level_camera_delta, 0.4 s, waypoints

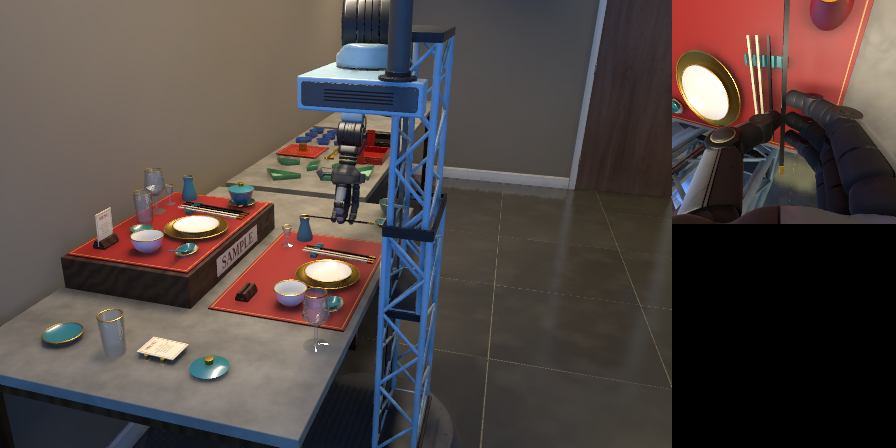R 32 709 1869, -9 95 -29, 27 30 92, 2, tips 0 -15 175, 30 10 178, 0 11 178, -30 11 178. Base. Camera 826, 1 37 93, 100 -2 0

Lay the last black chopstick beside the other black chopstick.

R512566460499500500498t500507497i500497499m500498499r500498499 B500500501
